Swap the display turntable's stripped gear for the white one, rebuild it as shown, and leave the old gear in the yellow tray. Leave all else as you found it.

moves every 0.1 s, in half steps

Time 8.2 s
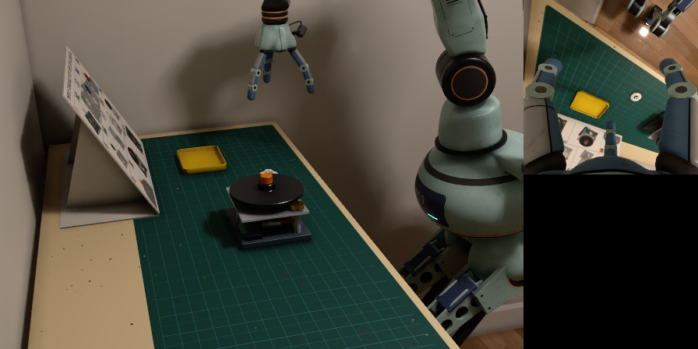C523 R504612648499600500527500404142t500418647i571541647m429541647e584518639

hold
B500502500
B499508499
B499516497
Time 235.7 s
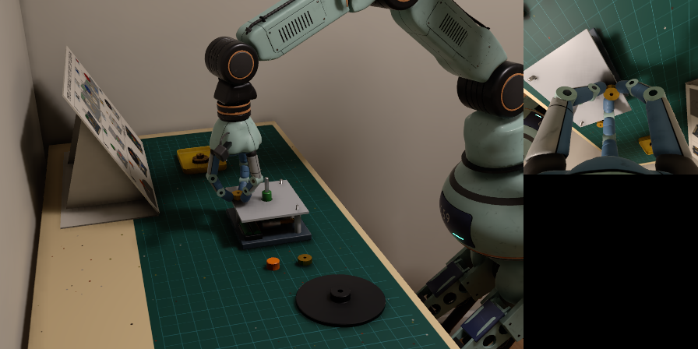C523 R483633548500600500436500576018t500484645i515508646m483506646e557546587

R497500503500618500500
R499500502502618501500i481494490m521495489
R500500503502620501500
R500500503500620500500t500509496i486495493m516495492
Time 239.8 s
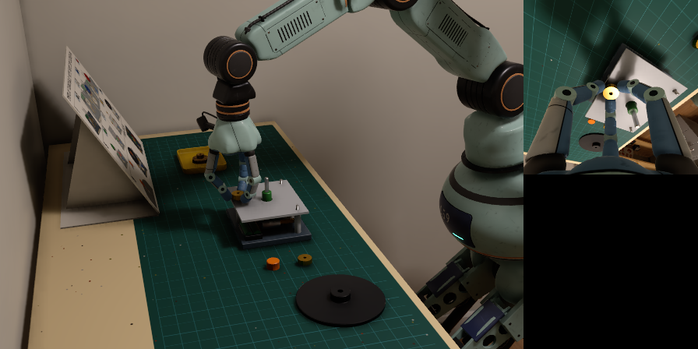C523 R483633548500600500597500524022t500482647i516510647m483509647e557546587

Rt500508496i489492494m511495494
Rt500514492i482488489m518491489
R500502500500528500500t500510495i486491493m514493493
R500500500500574500500
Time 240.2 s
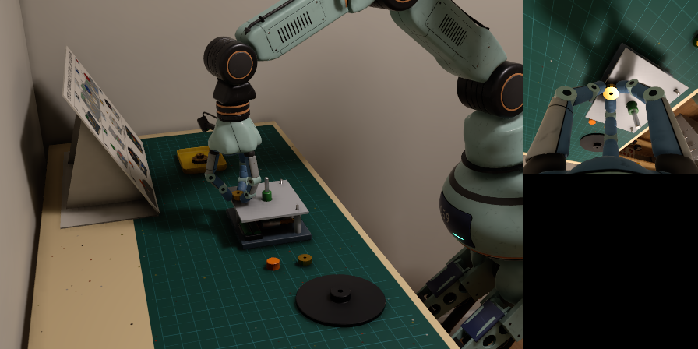C523 R483634548500600500599500517019t500483646i516508646m485509646e556546587

R500500500500606500500
R500500500500616500500t500511495i484493492m513491493
R500500500502618501500t500512494i482492490m514490491
R500500500502618501500t500514493i480491489m516489490
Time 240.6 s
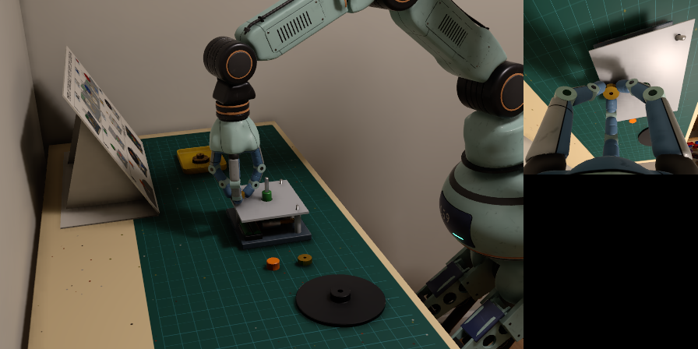C523 R483634548500600500579500438019t500483646i516508646m486509646e556546587

R500500500502620501500
R500500500500618500500
R501502498500618500500i479494489m515487490
R501500498502620501500i479492488
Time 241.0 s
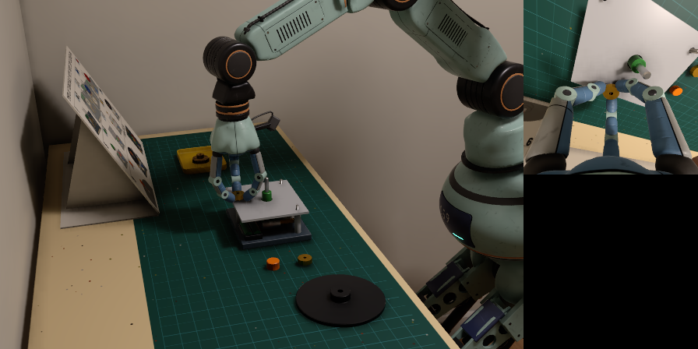C523 R483634548500600500501500400018t500483646i516508646m486510646e556546587

R500500500502620501500
R500500500502620501500
R500500500502618501500
R500500500500616500500
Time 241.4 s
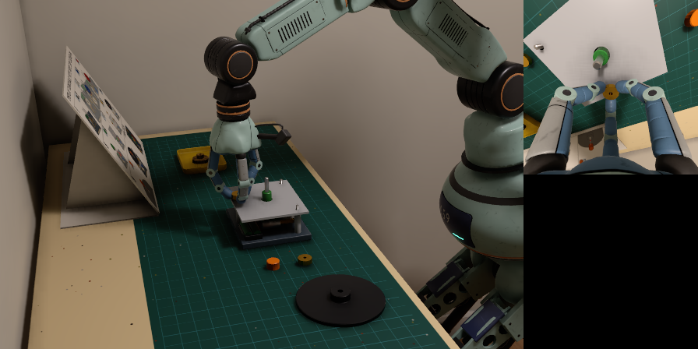C523 R483634548500600500423500436018t500483646i515508646m485509646e557546587

R500500500500618500500
R500500500502618501500i480492489m517489490
R500500500502618501500
R500500500500618500500
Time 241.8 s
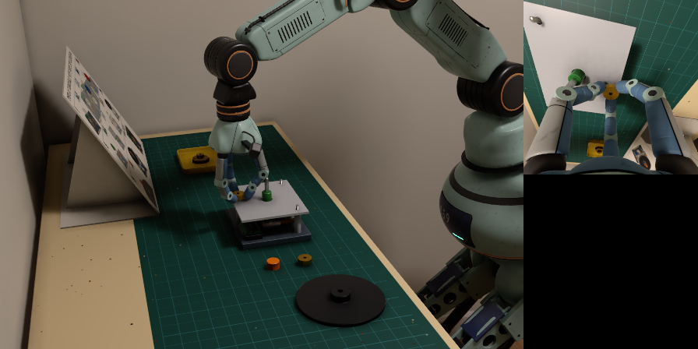C523 R483634548500600500402500521018t500483646i515508646m485509646e557546587

R500500500500618500500
R500500500502620501500
R500500500502616501500
R500500500502618501500
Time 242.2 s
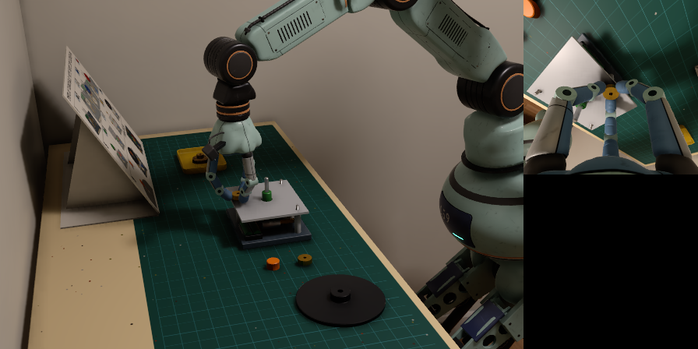C523 R483634548500600500454500589018t500483646i515509646m485509646e556546587

R500500500502620501500
R500500500502620501500
R500500500500618500500t500507497i490496495m509494495
R500500500500618500500t500499500i499500500m501500500
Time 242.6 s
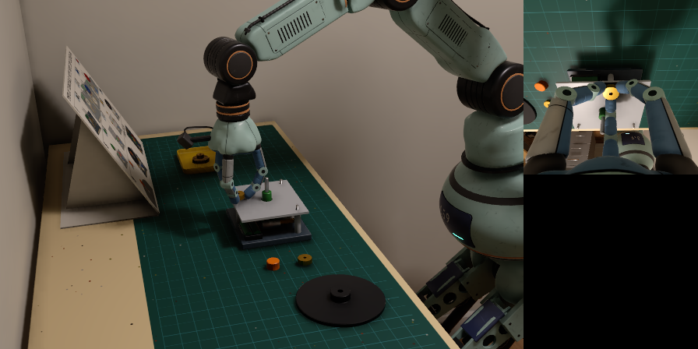C523 R483634548500600500540500591019t500483646i515509646m485509646e556546587

R500500500502592501500t500498500i502501500m498501500
R501502498502544501500t500496500i503503500m496500499
hold
Rt500498500
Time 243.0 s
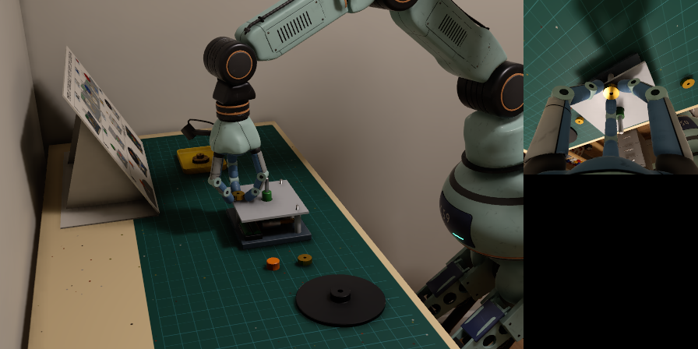C523 R483634548500600500574500567026t500479646i518510646m482511646e556546587

Ri501501500
R500494500500472500500t500499500
R500486500500426500500i501500500
R500486500500394500500i501500500m499500500
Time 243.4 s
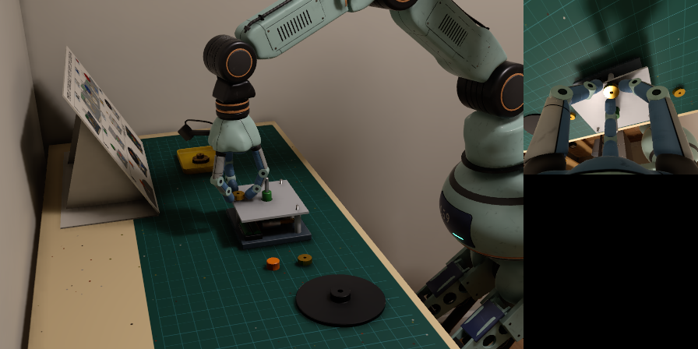C523 R483633548500600500563500578027t500478646i519511646m481510646e557546587

R502494501500382500500m499503501
R502498501498382499500
R500498500498382499500
R500500500498382499500t500499500
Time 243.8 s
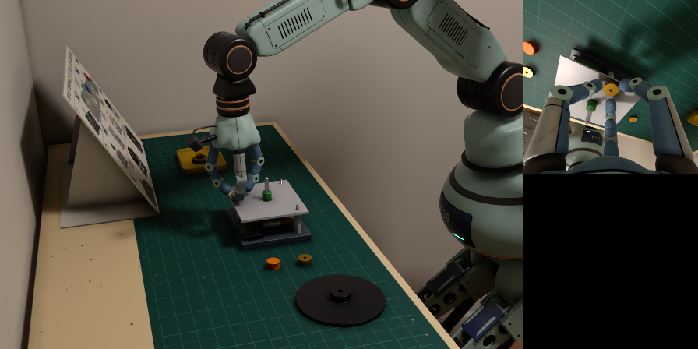C523 R483631548500600500470500595029t500478646i519511646m481512646e557546587

R500500500498380499500
R500500500498382499500
R500500500500382500500
R500500500500380500500
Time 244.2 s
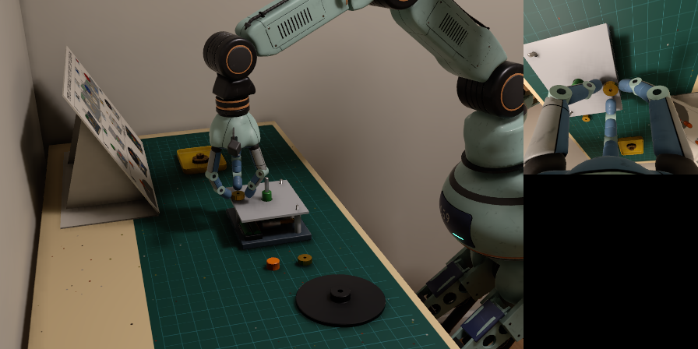C523 R483631548500600500407500536030t500477646i519511646m480512646e557546587

R500500500498382499500
R500500500498382499500
R500500500498382499500
R500500500498382499500
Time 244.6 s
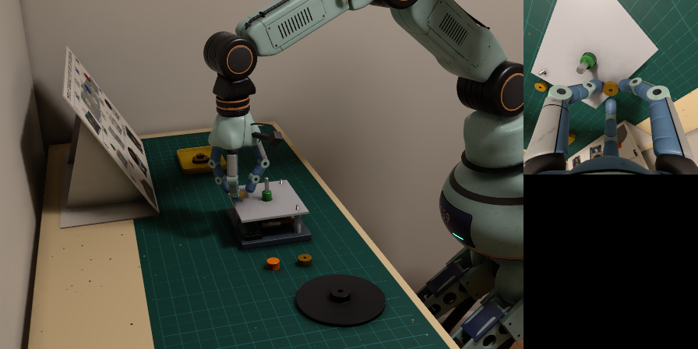C523 R483631548500600500414500450030t500477646i519511646m480512646e557546587

R500500500500384500500
R500500500500382500500
R500500500500382500500
R500500500498384499500
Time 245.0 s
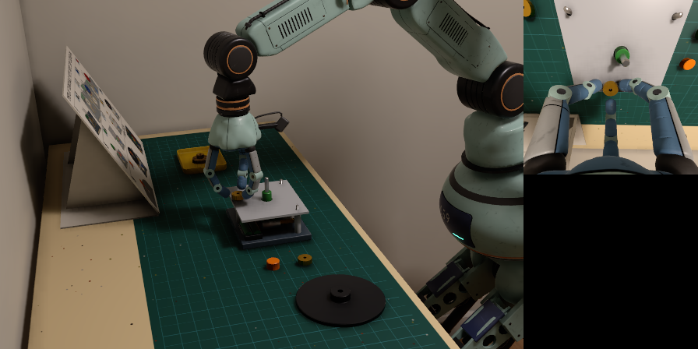C523 R483631548500600500484500401030t500477646i519511646m480512646e557546587

R500500500498382499500
R500500500500380500500
R500500500500384500500
R502500501500380500500i502500501
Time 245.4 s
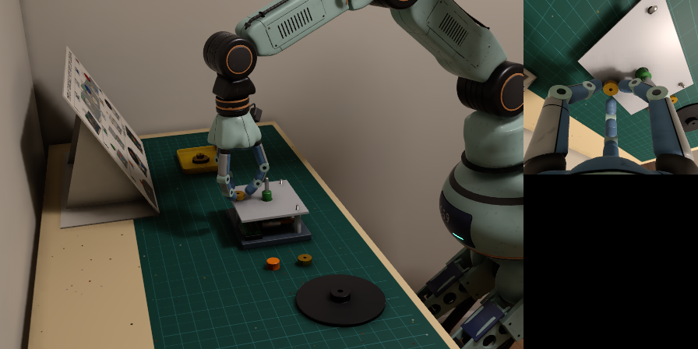C523 R483631548500600500566500425029t500477646i519511646m480512646e557546587

R500500500498380499500
R500504500498382499500t500504500i497498500m504498500
R500514500500380500500i496497500
R500514500500408500500t500504500i495497500m504497500
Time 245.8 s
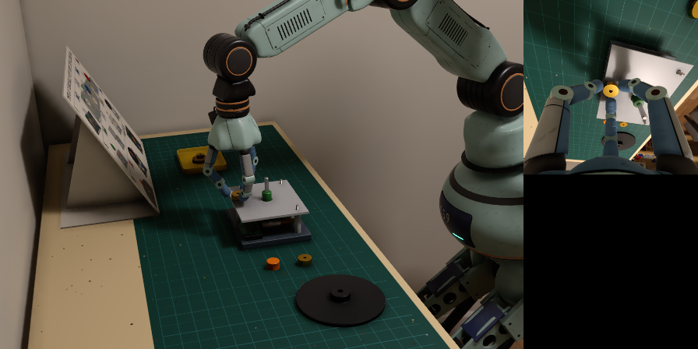C523 R483633548500600500600500505025t500480646i518510647m483511646e557546587

R500508500500456500500t500504500i496498500m504497500
Rt500501500i498499499m501499499
Rt500505498i492495496m508495496
Rt500510495i486492492m514492492
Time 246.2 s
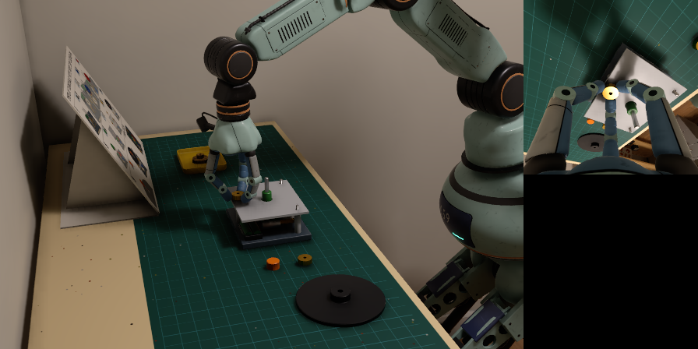C523 R483634548500600500597500525020t500482646i516509647m484509646e557546587

hold
R500500500500508500500t500509496
R500500500500550500500
R500500500500594500500
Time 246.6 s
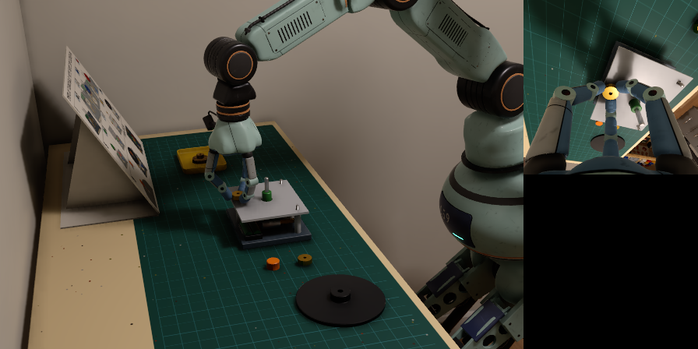C523 R483634548500600500600500499019t500482646i515508646m485509646e557546587

R500500500500612500500t500509496i486493493
R500498500502618501500t500511495i484492492m515491492
R500498500502620501500t500512494i483491490m517490490
R500500500502618501500t500513494i482490490
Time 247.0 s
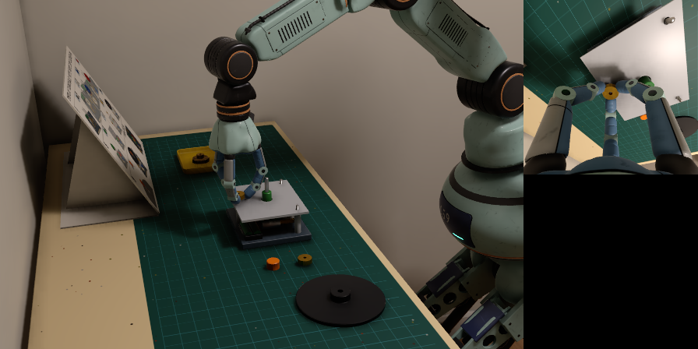C523 R483634548500600500563500422019t500482646i515508646m485509646e557546587

R500500500500620500500
R500500500500618500500t500510495i483495491m514490491
R501500498502618501500t500511494i480496489m515487490
R500500500502620501500t500512494i479494489m516488490
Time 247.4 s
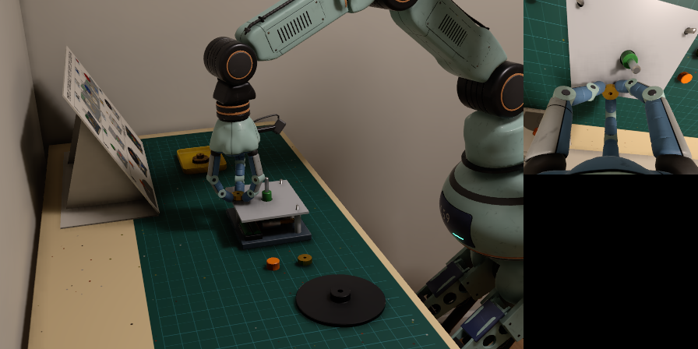C523 R483634548500600500479500402019t500482646i515507646m485508646e556546587

R500500500502620501500i481494490
R500498500502620501500m518490490
R500498500502616501500
R499500502500618500500
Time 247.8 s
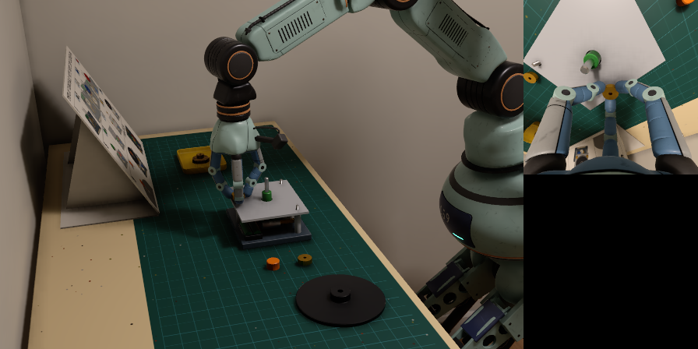C523 R483634548500600500411500455019t500482646i515507646m484508646e557546587

R499500502500620500500
R500498500502618501500
R500498500502618501500
R500500500502620501500t500511495i484495492m515492491
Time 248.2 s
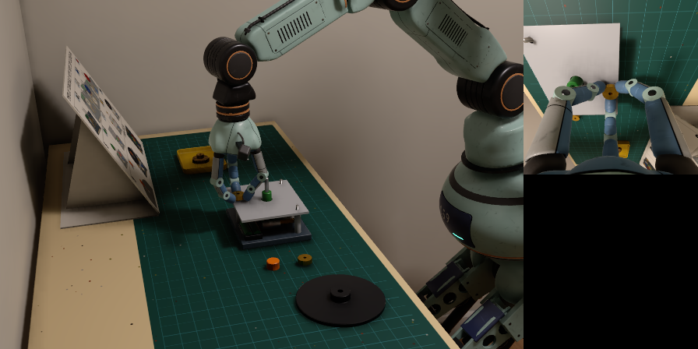C523 R483634548500600500409500541019t500482646i515507646m485508646e556546587

R500498500500620500500t500512494i482494491m517491490
R500498500500618500500i481494490m518490489
R500500500502620501500t500513494
R502500501502618501500
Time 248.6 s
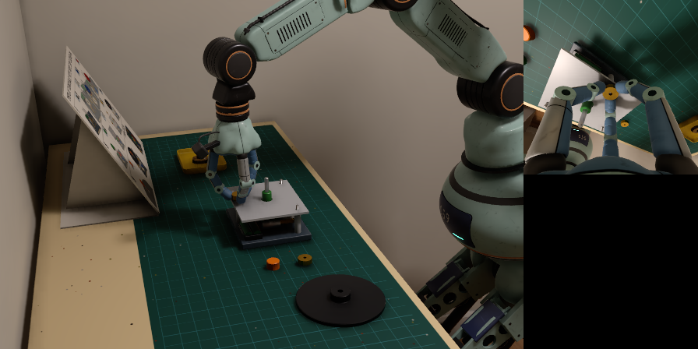C523 R483634548500600500476500597019t500483645i515508646m484509646e556547587

R502498501502616501500
R500498500502616501500t500509495i486495493m514492492
R500498500502618501500t500503499i495498498m505497498
R500498500500612500500t500499500i501501500m499500500
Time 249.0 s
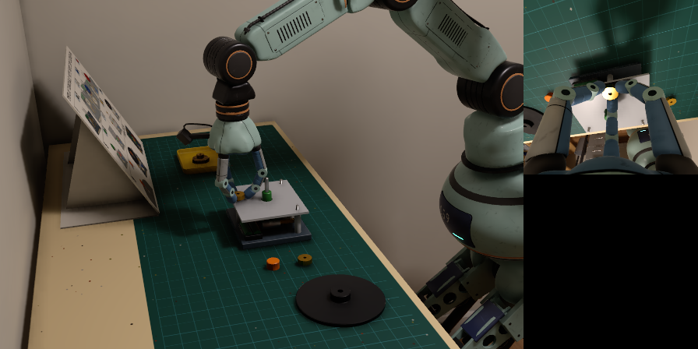C523 R483633549500600500558500581020t500482646i515508646m485512647e556546587

R501500498500572500500t500497500i503502500m496499500
Ri503502500m496499500
Rt500498500m498500500
Ri501501500
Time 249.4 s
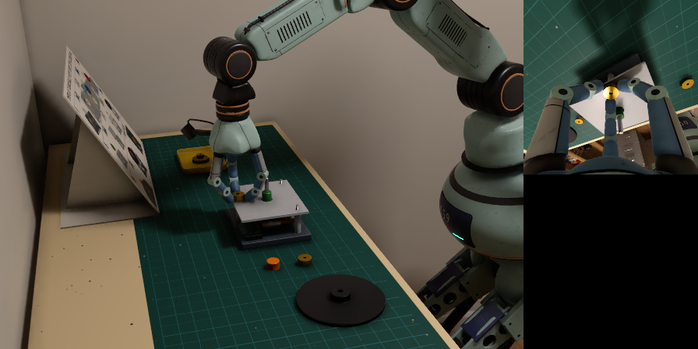C523 R483634548500600500574500567026t500479646i518510646m481511647e556546587

R500498500500492500500i501502500m499500500
R500492500500452500500t500499500i502502500m499501499
R500486500500406500500t500498501m499501500
R500488500500386500500
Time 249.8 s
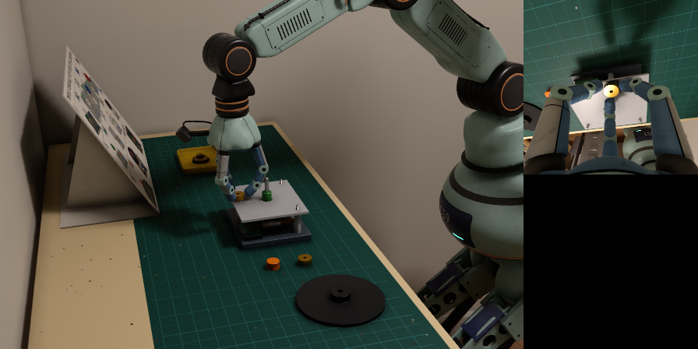C523 R483632548500600500545500589028t500478646i520511646m481509646e557546587

R502496501498382499500m498503501
R502498501498380499500
R500500500498380499500
R500500500498382499500
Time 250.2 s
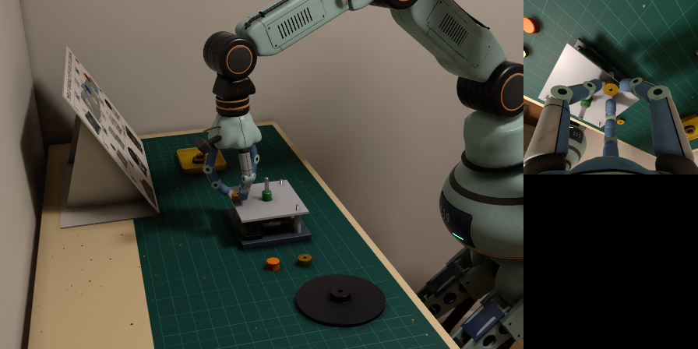C523 R483631548500600500449500586031t500477647i520512646m480512647e557546587

R500500500498384499500
R500500500497384500500
R500500500497382500500
R500500500500382500500
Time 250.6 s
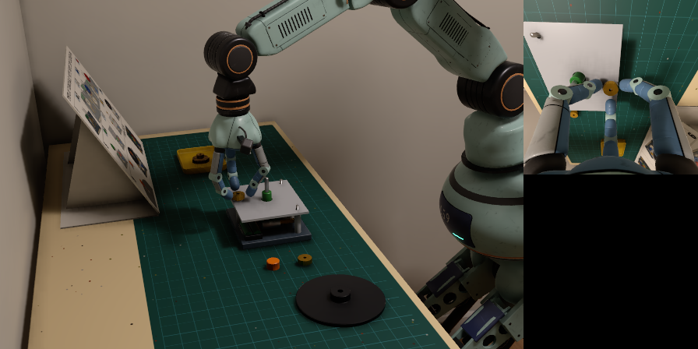C523 R483631548500600499401500516031t500477647i520512646m479512647e557545587

R500500500500382500500
R500500500500380500500
R500500500500380500500
R500500500500382500500
